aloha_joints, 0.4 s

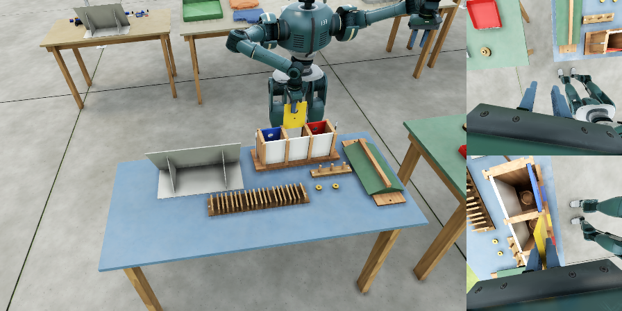R joints 109 37 -117 102 -77 73 147, 459 -165 271, 0 0 -100, -100 -4 0, 9. L joints 133 59 -104 84 -70 115 9, 432 380 529, 0 0 -100, -30 -95 -1, 30. Torso joints 492. Base. Camera 1692 -545 1203, -72 4 -69, 11 99 -5
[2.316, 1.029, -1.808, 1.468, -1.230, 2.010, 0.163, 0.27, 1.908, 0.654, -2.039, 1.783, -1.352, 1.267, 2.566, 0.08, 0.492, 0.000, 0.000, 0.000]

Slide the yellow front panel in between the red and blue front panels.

[2.316, 1.029, -1.808, 1.468, -1.230, 2.010, 0.162, 0.27, 1.842, 0.642, -2.067, 1.774, -1.412, 1.205, 2.582, 0.00, 0.492, 0.000, 0.000, 0.000]
